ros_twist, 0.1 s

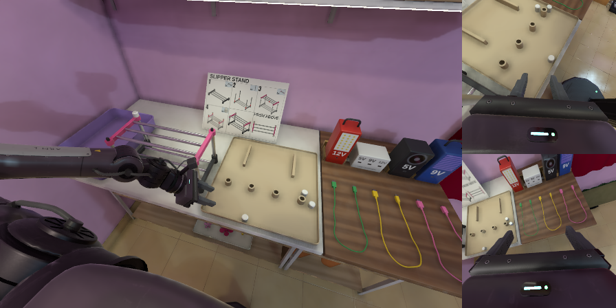R 411 -346 344, 67 11 -73, 0 -99 -15, 110. L 398 247 120, 40 -57 -72, -82 -57 0, 46. Base. Head 26 45. Camera 125 36 664, 63 31 -71, 44 -90 0

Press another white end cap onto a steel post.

right_twist: {linear: {x: 0.000, y: 0.000, z: 0.000}, angular: {x: 0.00, y: 0.00, z: 0.00}}
right_gripper: {position: 0.110}
left_twist: {linear: {x: 0.037, y: -0.164, z: -0.096}, angular: {x: -0.01, y: 0.00, z: -0.66}}
left_gripper: {position: 0.046}
cmd_vel: {linear: {x: 0.000, y: 0.000}, angular: {z: 0.00}}
head: {pan: 0.00, tilt: 0.00}
